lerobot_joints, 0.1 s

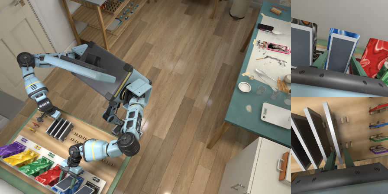R joints 142 37 -121 117 101 -68 60, 444 -166 59, 0 0 -100, 21 -98 0, 25. L joints 138 37 -121 101 45 -62 95, 679 235 138, 79 16 -60, 20 -98 0, 67. Torso joints 396. Base. Camera 552 723 1417, -40 -32 -86, -62 79 -1
{"right_j1.pos": 141.7, "right_j2.pos": 36.8, "right_j3.pos": -120.8, "right_j4.pos": 116.7, "right_j5.pos": 101.0, "right_j6.pos": -67.7, "right_j7.pos": 60.2, "right_grip.pos": 23, "left_j1.pos": 138.4, "left_j2.pos": 36.8, "left_j3.pos": -120.9, "left_j4.pos": 101.3, "left_j5.pos": 45.0, "left_j6.pos": -61.7, "left_j7.pos": 95.5, "left_grip.pos": 61, "t1.pos": 395.5, "forward.pos": 0.0, "left.pos": 0.0, "turn_left.pos": 0.0}

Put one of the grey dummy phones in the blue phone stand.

{"right_j1.pos": 141.7, "right_j2.pos": 36.8, "right_j3.pos": -120.8, "right_j4.pos": 116.6, "right_j5.pos": 101.0, "right_j6.pos": -67.8, "right_j7.pos": 60.1, "right_grip.pos": 0, "left_j1.pos": 138.3, "left_j2.pos": 36.7, "left_j3.pos": -121.0, "left_j4.pos": 101.4, "left_j5.pos": 44.3, "left_j6.pos": -61.9, "left_j7.pos": 95.8, "left_grip.pos": 78, "t1.pos": 395.5, "forward.pos": 0.0, "left.pos": 0.1, "turn_left.pos": 0.0}
